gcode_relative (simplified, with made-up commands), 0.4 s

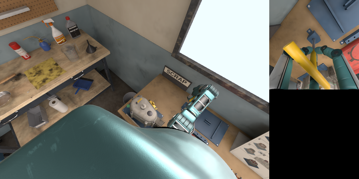R 634 4 148, 0 0 -100, -94 -34 0, 7, tips 0 -13 150, 9 5 149, -11 6 150. Base. Camera 78 49 889, 36 37 -86, 72 -69 0

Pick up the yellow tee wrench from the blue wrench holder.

G91 G1 X0.4 Y0.2 Z47.9 A0.0 B0.0 C0.0 S27.3
